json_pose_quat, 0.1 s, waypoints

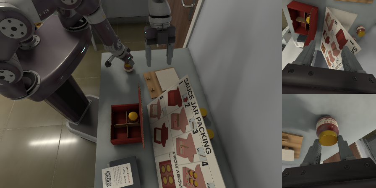R 314 210 69, 14 39 -91, -94 35 0, 43. L 514 51 315, 19 -37 -91, 88 47 -1, 66. Base. Camera 572 -323 734, -16 46 -87, 94 33 1
{"right": {"position": [0.314, 0.210, 0.069], "rotation": [0.174, -0.557, 0.803, 0.122], "gripper": 0.043}, "left": {"position": [0.514, 0.051, 0.315], "rotation": [0.180, 0.505, 0.837, -0.112], "gripper": 0.066}, "base": [0.000, 0.000, 0.000]}

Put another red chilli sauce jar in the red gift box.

{"right": {"position": [0.351, 0.092, 0.142], "rotation": [0.175, -0.445, 0.873, 0.094], "gripper": 0.033}, "left": {"rotation": [0.183, 0.503, 0.837, -0.115]}}
